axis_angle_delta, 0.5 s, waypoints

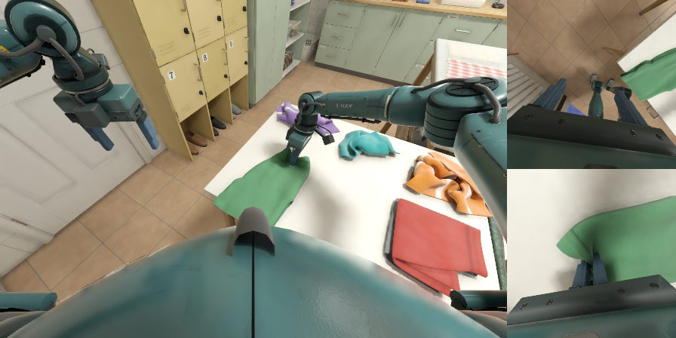R 535 -142 836, -17 11 -98, -83 51 20, 8. L 399 266 1052, 0 0 -100, 3 -100 0, 90. Base. Head 0 52. Camera 105 0 1333, 62 0 -78, 0 -100 0

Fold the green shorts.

right position: -0.1 0.1 1.0; rotation: -0.50 -0.86 0.04 2.0; gripper: 0.0
left position: 0.0 0.0 0.0
base: 0.0 0.0 0.0
head: -0.2 -0.2
